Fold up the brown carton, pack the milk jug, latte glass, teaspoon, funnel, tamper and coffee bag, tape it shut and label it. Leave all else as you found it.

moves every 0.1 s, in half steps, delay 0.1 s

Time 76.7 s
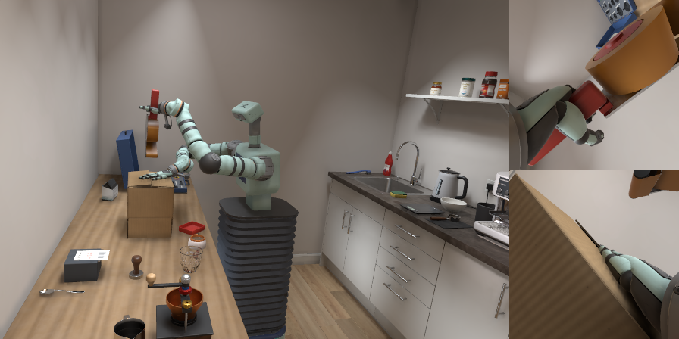C513 R389637686464588470430453446026t545588562i523623579m503630583e409606786 L377539670401507492508505400000t502482603i516473568m505474566e464583617

R499512503 L470510601
R498512501504500499500t503498501i499496505m500498503 L470510601
R498512501i498496505 L470510598
L472508597
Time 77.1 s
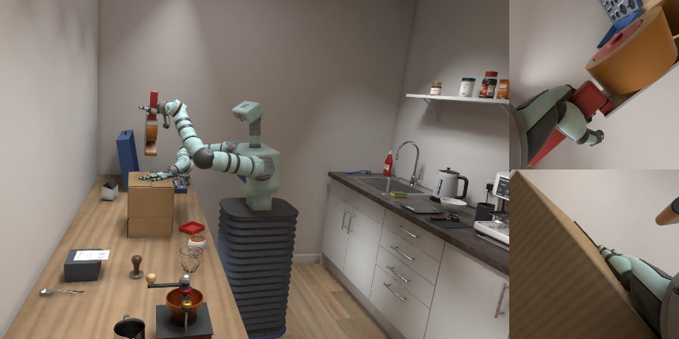C513 R389638686464588470430453446026t546588563i524622580m504631584e409606786 L369542693401508492508504400000t502482603i516473568m505474566e453580633

Ri498495506m500498502 L473508599
Rm500498502 L473508599
Ri497495505m500498503 L472510597
Ri497495505m500497504 L474518593
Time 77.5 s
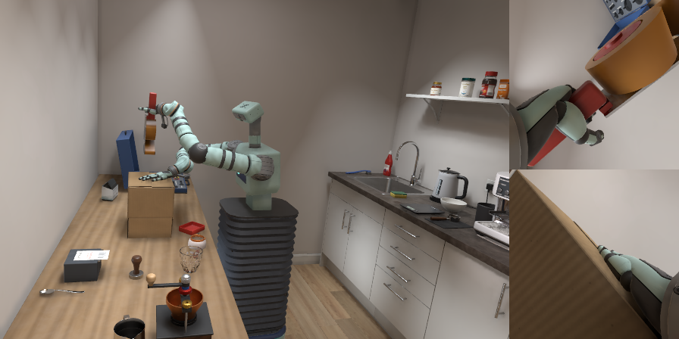C513 R389638686464588470430453445026t546587563i524621581m504630584e409606786 L363544713401508492508504400000t502482603i516473568m505474566e448579647

Rm500497503 L477532583
L481548571
Rm500498501 L486568553
Rt502499501m499497503 L490584536
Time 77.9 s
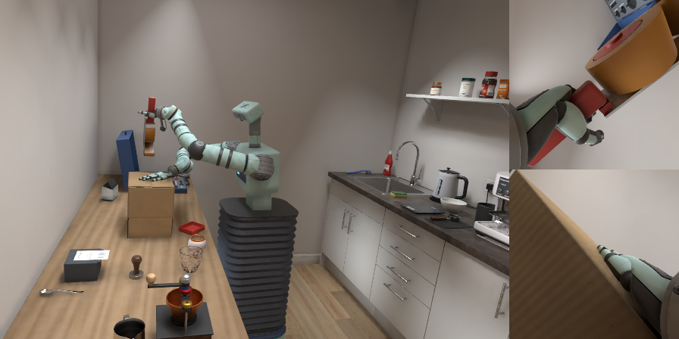C513 R389638686464588470430453445025t546587563i523620582m504629585e409606786 L356554733401507492508504400000t502482603i516473568m505474566e444583665

Ri496496504 L495592518
Rt502499501 L499596506
Rm500497504 L500600500
Ri497496505 L502586499
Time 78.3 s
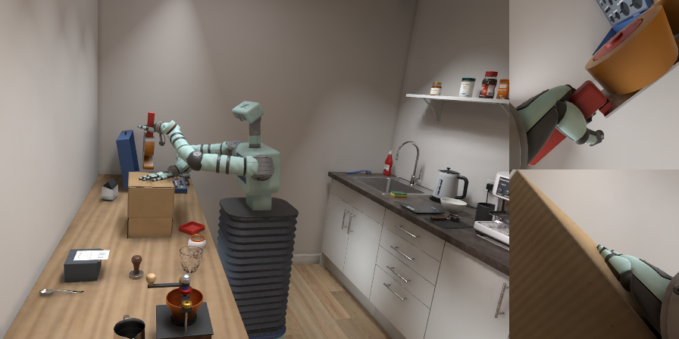C513 R390638686464588470431453445025t547587563i522620582m503629585e409606786 L355576737401507492508504400000t502482603i516473568m505474566e444599665

Rt503498501 L502546499
Ri497496504
Rt502499501i497497504m500497503
Rm500497503
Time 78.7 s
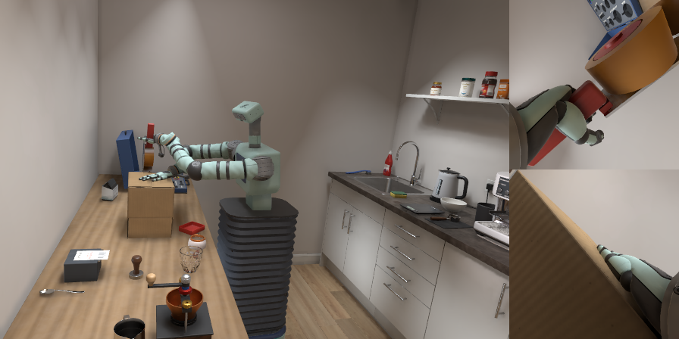C513 R389638686464588470431453445025t547587563i522620582m504629586e409606786 L355585737401507492508504400000t502482603i516473568m505474566e444604664

hold
hold
Ri498497503 L499496496
Rt501499501i498496504
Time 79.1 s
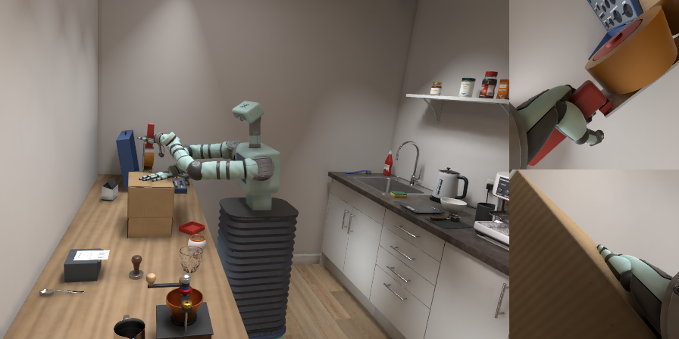C513 R389638686464588470431453445025t547587562i522620582m503629585e409606786 L355585737401507492508504400000t502482603i516473568m505474566e444604664

Ri499497503
hold
hold
Ri499497502 L506496481
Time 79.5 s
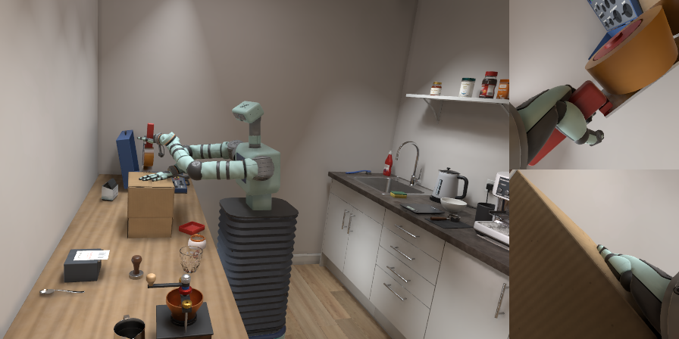C513 R389638686464588470431453445025t547587563i522620582m504629586e409607786 L355585737401507492508504400000t502482603i516473568m505474566e444604664

Ri499497502 L511498463499498498500
Ri499497501 L510498462492496496500
L508496473485496493500
Rt500499501i499497501 L505498482480494489500
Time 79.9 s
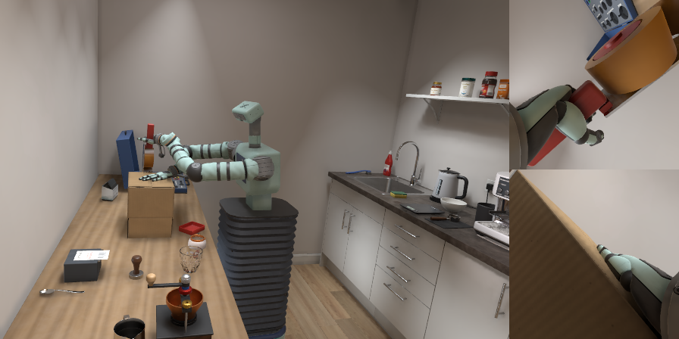C513 R389638686464588470431453445025t547587563i522620582m504629586e409607786 L356586730401509490510500401000t502482603i516473568m505474566e445603658

L503498486475494485500
Ri500499500m500497503 L504498488471494483500
Ri500500499 L505498487471492483500
Rt500499501i499497503 L505498487471492486500
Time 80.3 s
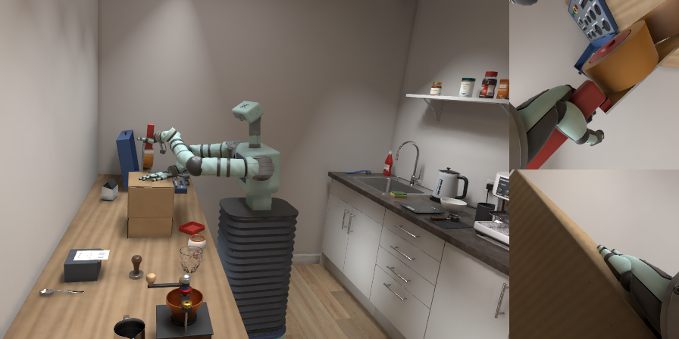C513 R389638687464589471430454445025t546587562i522620580m504629585e409606786 L357586728403516483514480403000t502482603i516472569m505474566e444593658

Ri499497504 L505498489473494485500
L504498492482496488500
Ri499497504m499496505
Rt502499501i499497504
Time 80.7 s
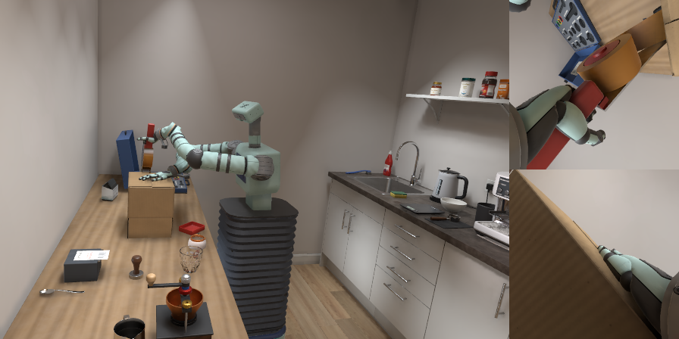C513 R389638687464589470430454445025t545587562i523620580m505629585e409606786 L357587727405520477516466407000t504483603i516471569m505473566e444589660

Ri499499502m498496504
Ri499498502m498496504 Lt497498499
Ri499498503
L503500498499500496500
L503504498502498492500
